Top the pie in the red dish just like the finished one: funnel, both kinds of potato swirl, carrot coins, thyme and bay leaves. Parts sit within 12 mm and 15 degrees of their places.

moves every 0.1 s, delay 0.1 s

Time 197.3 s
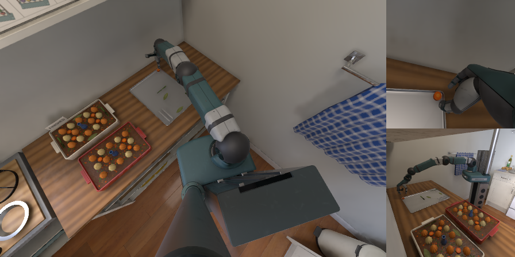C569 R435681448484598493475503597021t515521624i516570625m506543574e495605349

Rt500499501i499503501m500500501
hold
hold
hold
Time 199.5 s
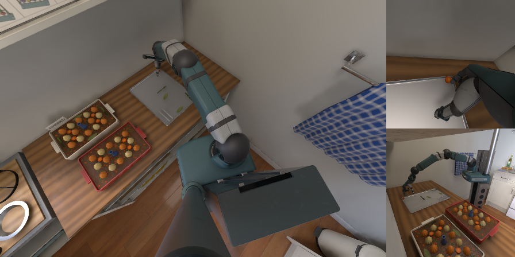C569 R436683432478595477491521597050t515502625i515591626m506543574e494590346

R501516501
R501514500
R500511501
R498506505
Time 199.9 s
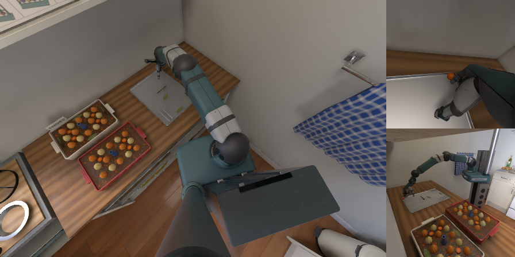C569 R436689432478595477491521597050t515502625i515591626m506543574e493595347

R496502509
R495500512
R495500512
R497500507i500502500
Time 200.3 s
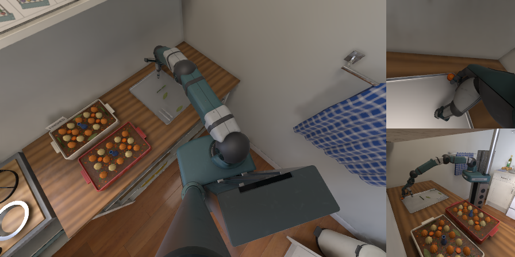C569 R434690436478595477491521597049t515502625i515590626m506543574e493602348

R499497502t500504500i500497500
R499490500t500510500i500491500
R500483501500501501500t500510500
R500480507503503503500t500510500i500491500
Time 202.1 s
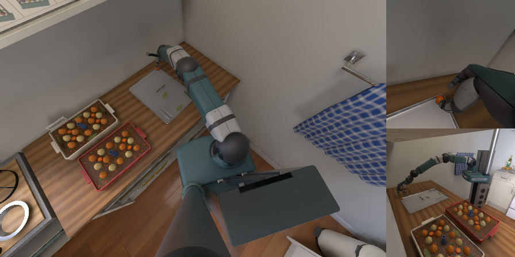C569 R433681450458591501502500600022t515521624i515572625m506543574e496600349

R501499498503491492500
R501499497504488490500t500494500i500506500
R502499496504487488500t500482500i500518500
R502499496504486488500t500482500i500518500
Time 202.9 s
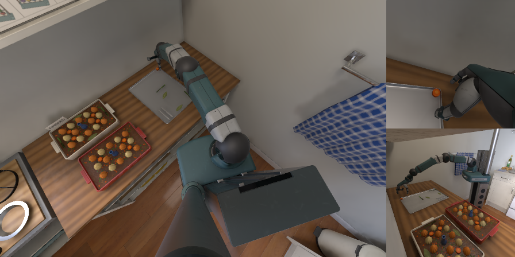C569 R436681448485599501468494594050t515503624i515591626m506543575e495599349

R502500496504485489500
R502500495504485489500
R502500495504485489500
R502500496504485489500
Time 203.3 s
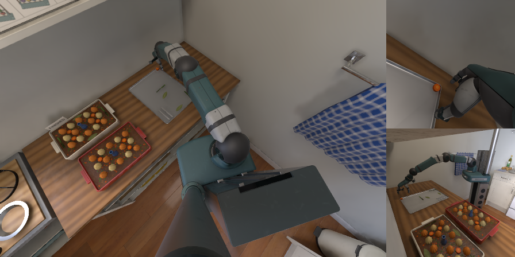C569 R437681446501600506447495585050t515502624i515591626m506543575e495597348

R502500496504485489500
R502500496504485489500
R502500495504485489500
R502500495503485490500
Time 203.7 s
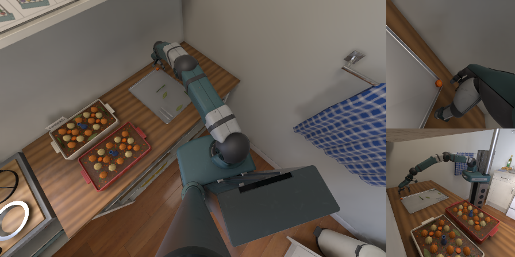C569 R439681445515598515429501571050t515502624i515591626m506543575e494596348

R502500495503485490500
R503501495504485490500
R503501496504485490500
R503500496504486490500
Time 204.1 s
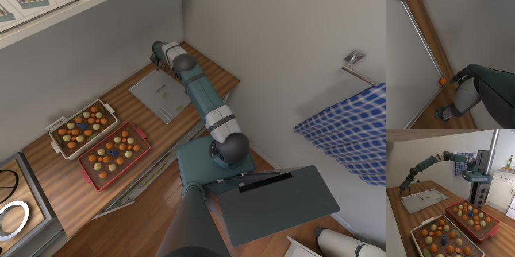C569 R440681443526593525416509553050t515502624i515591626m506543575e493594347

R503500496503487491500
R502500497502489493500
R502500497502492495500
R502500498501495496500
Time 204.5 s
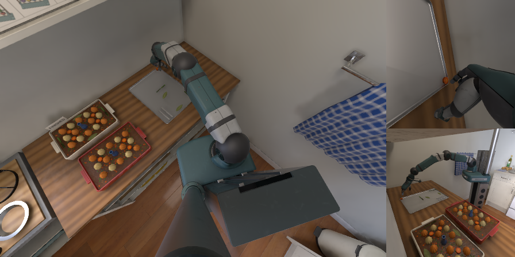C569 R441681442532588535409518537050t515502624i515591626m506543575e493593346

R501500499500497498500
hold
hold
hold
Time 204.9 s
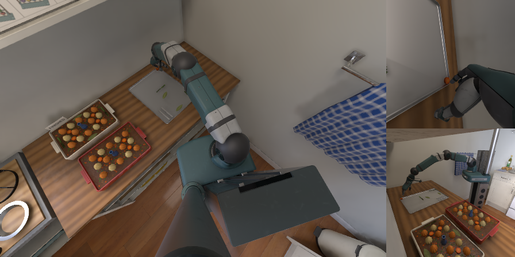C569 R442681441533586538408521532050t515502624i515591626m506543575e493592346

hold
R502508500
R503516500
R502518500
R501516500
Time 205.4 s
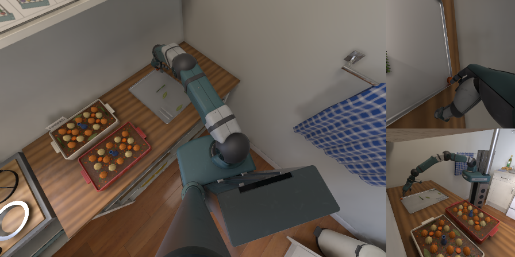C569 R442686441533586538408522532050t515502624i515591626m506543575e493594347

R501513499
R500510500
R497505504
R494501508
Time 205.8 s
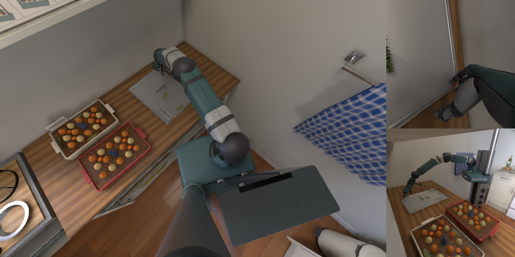C569 R442690442533586538408522532050t515502624i515591626m506543575e493598347

R492500510
R492500510
R495499507
R499497503
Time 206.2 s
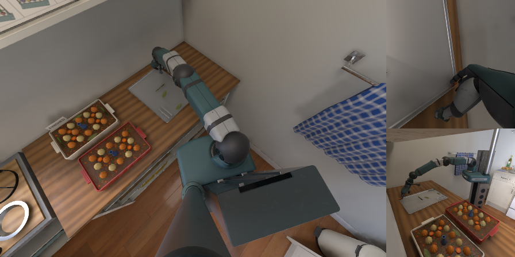C569 R439691445533587537408522532050t515502624i516590626m506543575e492607348

R500488501i499502499
R500480500
R500478500
R501483500i500500501
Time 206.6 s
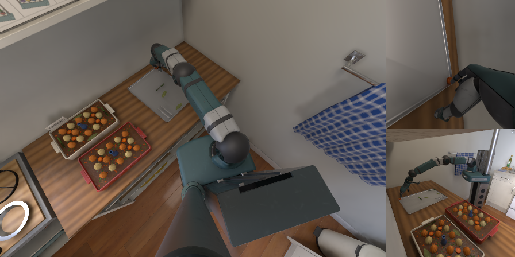C569 R439685446533586538408521532051t515502624i515592625m506543575e492605348

R501491500500500500500
R500496500i500499500
hold
hold
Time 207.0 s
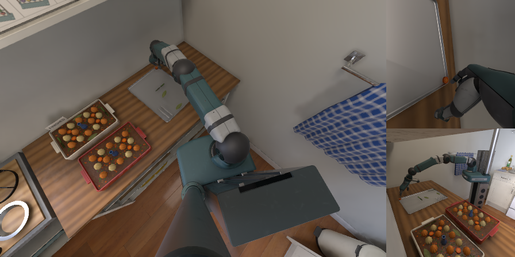C569 R439681446533586538408521532050t515502624i515591625m506543575e492601348

hold
R500500500499503502500
R499500501498507504500
R497501502497510507500
R496501502496513508500
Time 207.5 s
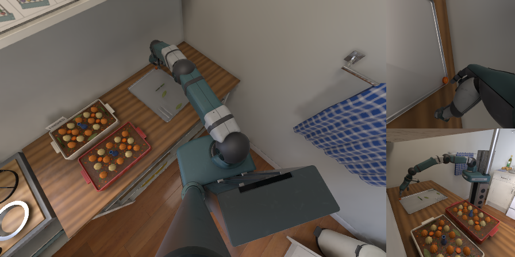C569 R439681446532588535409519536050t515502624i515591625m506543575e492601348

R496500502496514509500
R497500502496515510500
R497501502496515510500
R496501502495515510500
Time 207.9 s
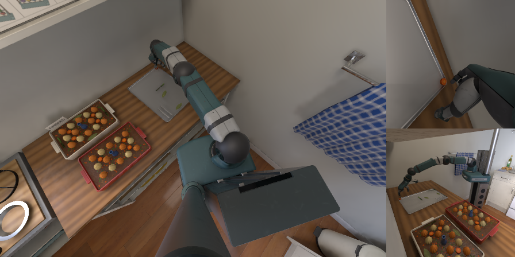C569 R437682446526594523416510553050t515502624i515591625m506543575e492604348

R496501502495515510500
R497501502496515510500
R497500502496515510500
R496500501495515510500
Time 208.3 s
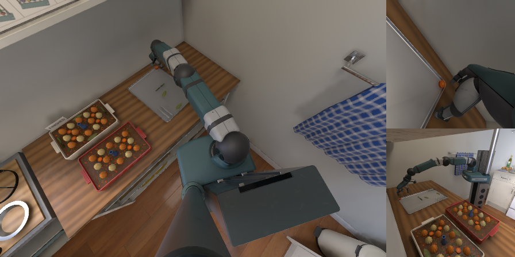C569 R435682446516598512429503571050t515502624i515591625m506543575e493607348

R496501501495514510500
R497502501496514510500
R498502501496515510500
R497501502495515510500
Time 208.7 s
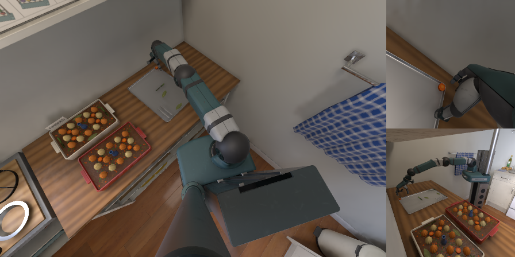C569 R433683447503600503446499584050t515502624i515591625m506543575e493608349

R497501502495514510500
R497502501496514510500
R497501501496514511500
R497501501495514511500
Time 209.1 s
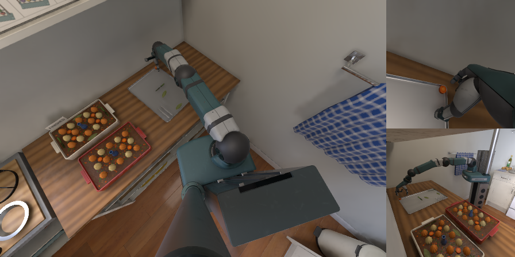C569 R431684447487599496466499594050t515502624i515591625m506543575e493609349

R497502501495514510500
R497503501495514510500
R497503500495514511500
R498503500496514511500
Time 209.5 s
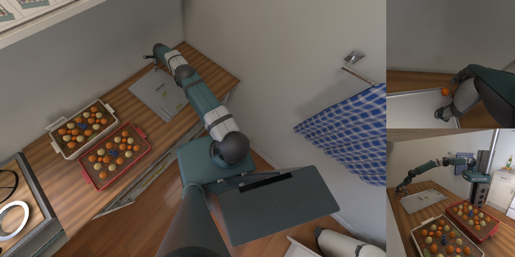C569 R429684447471595494487503599050t515502624i515591625m506543575e493608349

R498504500496513510500
R498505501496511508500
R498507501497508506500
R499508500498505504500
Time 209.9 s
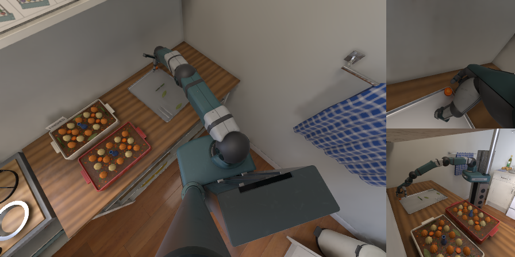C569 R427686447456590495506509599050t515502624i515591625m506543575e493608349

R500510499499503502500
R500510500
R500507500
hold
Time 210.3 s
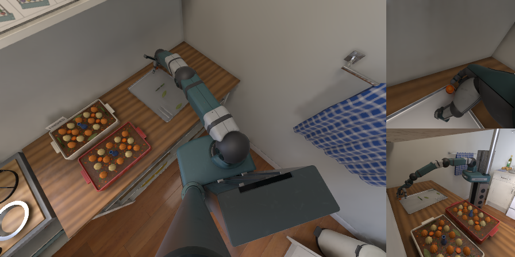C569 R427690447453588495510511599050t515502624i515591625m506543575e493611349

hold
hold
R499499498500500500500
R499499496
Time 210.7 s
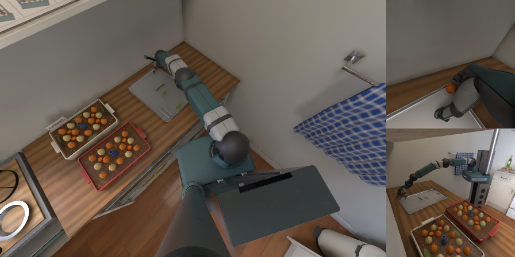C569 R427690447453588495510511599050t515502624i515591625m506543575e493612349

R499500496
R500500497
R500501497
R500501496
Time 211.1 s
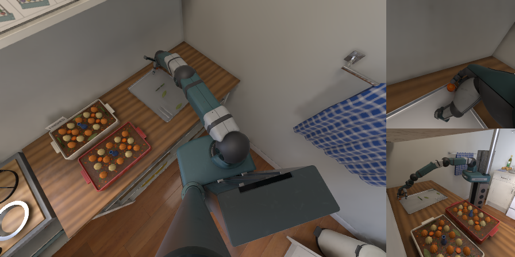C569 R427690446452588495510511599051t515502624i515592625m506543575e493609349

R500501496500499500500
R500501496i500499501
R500502496
R500503495
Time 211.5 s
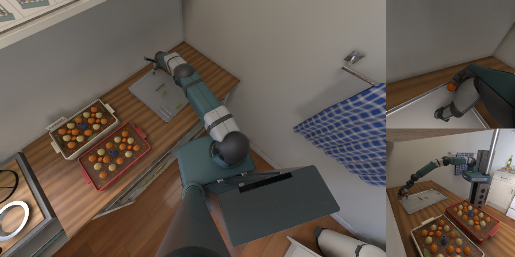C569 R427690444453588495509510599051t515502624i515592625m506543575e492606348

R500503494i500498500
R501503492
R500503491i500497500
R500503490
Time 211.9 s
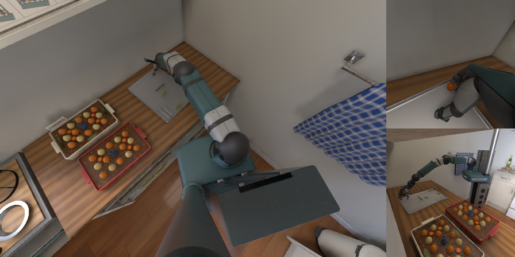C569 R427691442452588496509510599051t515502624i516593625m506543575e492603348

R500503490499499499500i499497500
R500503490
R500502491
R499502493499500500500i498497500
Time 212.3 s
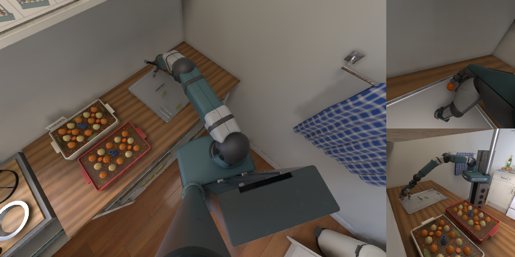C569 R428691439453588495508510599051t515502624i516592625m506543575e492599347

hold
R499499499
R499490500i499497501
R499481500500498499500t500507500i500492500
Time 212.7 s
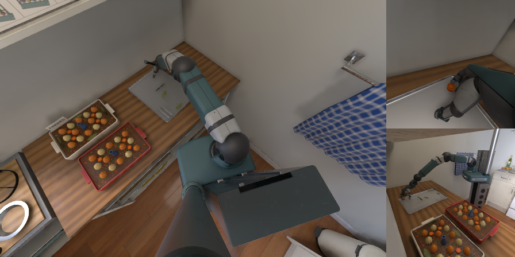C569 R428690437453588495508510599050t515502624i514590625m506543575e492597347

R498480500503494496500t500513500i501488500
R498486501505489492500t500513500i501490500
R498492502506487490500t500511500i500489500
R498494503506486490500t500509500i500495500
